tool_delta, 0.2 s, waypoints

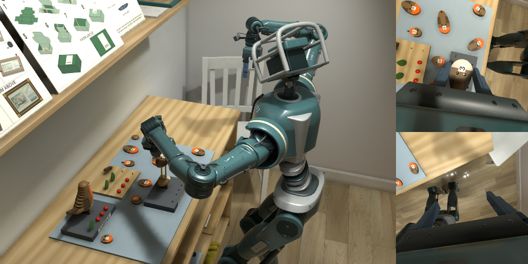R 253 792 1812, 0 100 0, 45 0 89, 110. L -112 947 1343, 15 88 45, 95 -1 -30, 50. Base. Camera 1979, 1 53 85, 100 -2 0

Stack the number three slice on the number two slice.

R500500500 L491499516500500500490 B500500500
